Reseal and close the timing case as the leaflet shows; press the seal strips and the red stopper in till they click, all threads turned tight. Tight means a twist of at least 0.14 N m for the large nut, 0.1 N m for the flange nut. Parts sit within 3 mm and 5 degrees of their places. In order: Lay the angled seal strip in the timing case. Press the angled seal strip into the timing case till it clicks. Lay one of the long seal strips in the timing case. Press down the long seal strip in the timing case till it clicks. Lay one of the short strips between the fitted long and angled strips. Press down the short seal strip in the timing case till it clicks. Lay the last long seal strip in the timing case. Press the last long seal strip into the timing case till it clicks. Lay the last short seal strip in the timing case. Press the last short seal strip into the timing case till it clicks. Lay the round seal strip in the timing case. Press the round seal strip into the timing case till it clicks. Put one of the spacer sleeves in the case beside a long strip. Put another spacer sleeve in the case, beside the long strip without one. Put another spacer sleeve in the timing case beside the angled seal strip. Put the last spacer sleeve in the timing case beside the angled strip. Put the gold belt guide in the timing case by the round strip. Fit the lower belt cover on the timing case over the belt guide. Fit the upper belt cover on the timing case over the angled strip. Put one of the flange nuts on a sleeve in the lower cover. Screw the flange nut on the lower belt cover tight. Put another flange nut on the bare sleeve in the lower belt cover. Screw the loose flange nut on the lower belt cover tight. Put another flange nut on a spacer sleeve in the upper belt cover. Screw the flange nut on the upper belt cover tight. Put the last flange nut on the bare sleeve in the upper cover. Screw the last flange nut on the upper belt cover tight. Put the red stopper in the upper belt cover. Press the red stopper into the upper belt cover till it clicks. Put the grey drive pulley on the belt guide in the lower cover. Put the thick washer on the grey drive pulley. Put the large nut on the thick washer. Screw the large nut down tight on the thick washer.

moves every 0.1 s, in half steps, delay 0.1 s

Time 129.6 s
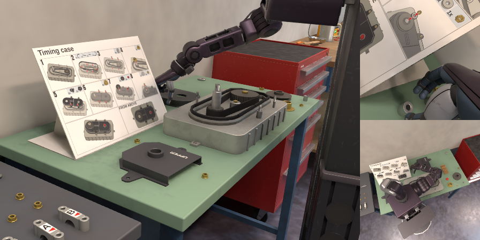C519 R492601589500600500400500502030t512518604i520560605m506560606r492534555l482533550e575527592

R500500497
R501508496
R502520494502502501500
R504530495
R503528497
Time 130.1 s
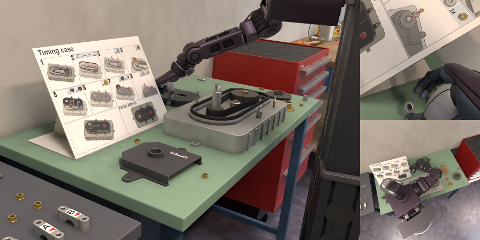C519 R493602588500600500400500502030t512518604i520560605m506560606r492534555l482533550e575528591

R501520498
hold
R500502497
hold
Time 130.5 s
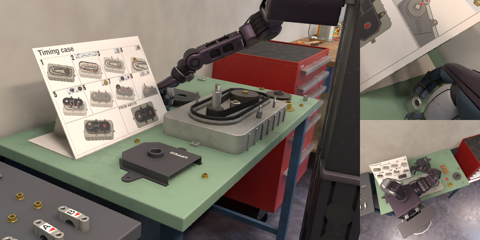C519 R493607588500600500400500503030t512518604i520560605m506560606r492534555l482533550e574530589

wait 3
R500500497t501506500i500496500m500494500
hold
Ri500496500m500494499
R501500498t500504500i500496500m500494499
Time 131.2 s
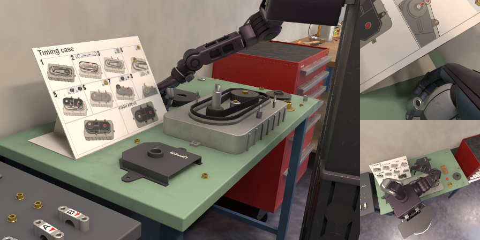C519 R493607588500600500400500503021t513523604i520557605m506555606r492534555l482533550e574530589

Rt500504500i500496500m500495500
Ri500496500m500496500
Rt500499500i500496500m500501500
Ri500496501
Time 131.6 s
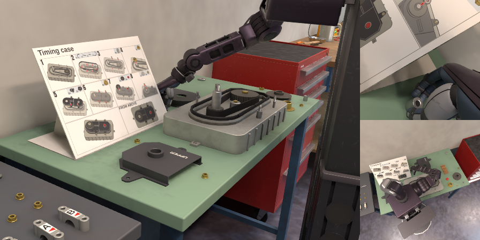C519 R493607588500600500400500503014t513525605i520552605m506551606r492534555l482533550e574530589

Ri500496500
Ri500494500
Ri500493500
Rt500502500i500497500m500499500
